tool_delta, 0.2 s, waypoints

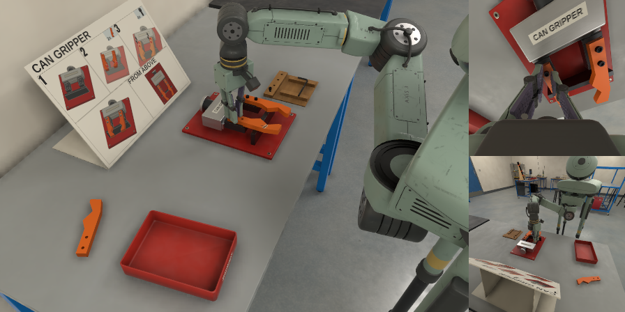R -10 630 788, 0 100 0, 79 0 61, 14. Base. Camera 712, -1 71 70, 100 2 0

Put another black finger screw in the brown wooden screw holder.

R501497500500500560500
